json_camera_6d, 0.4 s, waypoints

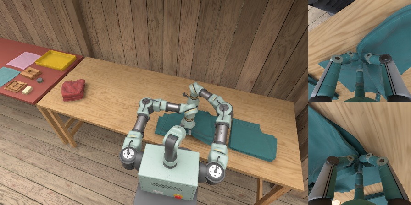R 291 63 1508, 3 67 74, 97 -19 13, 4, tips 0 -13 143, 8 3 142, -7 3 142. L 230 206 1367, 3 68 73, -96 -20 22, 5, tips 0 12 143, 7 -3 142, -10 -5 143. Base. Camera 1226, -3 -67 -74
{"right": {"position": [0.291, 0.063, 1.508], "rotation": [-0.228, -0.714, 0.662, 0.973, -0.190, 0.130], "gripper": 0.004, "thumb": [0.000, -0.013, 0.143], "index": [0.008, 0.003, 0.142], "middle": [-0.007, 0.003, 0.142]}, "left": {"position": [0.230, 0.206, 1.367], "rotation": [-0.295, 0.707, -0.643, -0.955, -0.199, 0.219], "gripper": 0.005, "thumb": [0.000, 0.012, 0.143], "index": [0.007, -0.003, 0.142], "middle": [-0.010, -0.005, 0.143]}, "base": [0.000, 0.000, 0.000]}

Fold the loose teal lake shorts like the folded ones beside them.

{"right": {"position": [0.287, 0.075, 1.507], "rotation": [-0.235, -0.711, 0.662, 0.972, -0.191, 0.140], "gripper": 0.012, "thumb": [0.000, 0.005, 0.131], "index": [-0.017, -0.009, 0.123], "middle": [0.018, -0.010, 0.122]}, "left": {"position": [0.230, 0.217, 1.377], "rotation": [-0.289, 0.715, -0.637, -0.957, -0.192, 0.219], "gripper": 0.015, "thumb": [0.000, -0.009, 0.130], "index": [-0.016, 0.009, 0.123], "middle": [0.017, 0.010, 0.122]}, "base": [0.000, 0.000, 0.000]}
